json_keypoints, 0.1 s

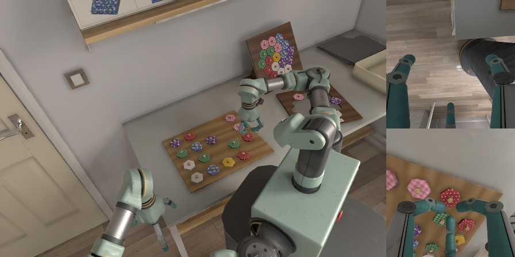R 387 -349 860, 0 0 -100, -79 61 0, 23, tips 0 -20 132, 17 10 132, -17 9 132. L 375 252 959, 0 0 -100, 0 -100 0, 142, tips 0 82 147, 71 -41 147, -71 -41 147. Base. Camera -57 435 1781, 51 -50 -70, -78 -61 -14
{"right": {"points": [386.6, -349.7, 979.5, 403.9, -362.6, 859.5, 369.6, -336.0, 859.5], "thumb": [0.0, -19.8, 132.2], "index": [17.1, 9.6, 132.0], "middle": [-17.3, 9.4, 132.3]}, "left": {"points": [375.3, 252.4, 1078.7, 375.1, 171.2, 958.9, 375.1, 333.3, 958.6], "thumb": [0.0, 82.0, 146.6], "index": [71.1, -41.0, 146.5], "middle": [-71.1, -41.0, 146.5]}, "base": [0.0, 0.0, 0.000]}

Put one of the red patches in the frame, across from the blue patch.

{"right": {"points": [387.7, -350.0, 963.4, 405.0, -362.8, 843.3, 370.5, -336.4, 843.4], "index": [17.2, 9.7, 131.9], "middle": [-17.1, 9.2, 132.2]}, "left": {"points": [375.3, 252.6, 1078.7, 375.2, 171.4, 958.8, 375.3, 333.5, 958.6]}, "base": [-0.1, -0.1, 0.000]}
